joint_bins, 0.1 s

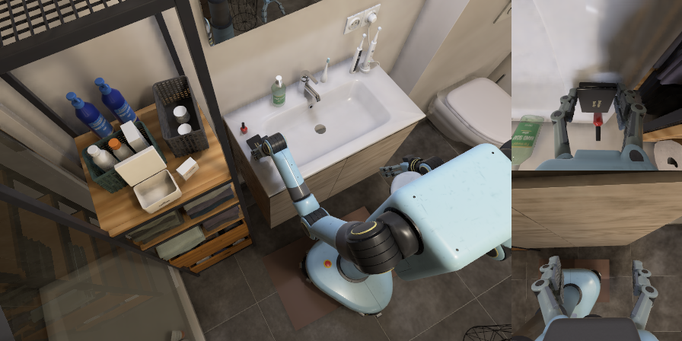R joints -36 -1 130 0 -64 -1, 278 -239 844, 50 0 -86, 1 -100 0, 104. L joints 23 2 92 -1 -89 4, 583 264 940, 43 5 -90, -8 100 2, 62. Torso joints 542. Camera 19 517 2094, 39 -15 -91, -46 -89 -5

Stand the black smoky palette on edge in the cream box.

128 128 128 128 128 128 255 129 128 130 128 125 128 129 128
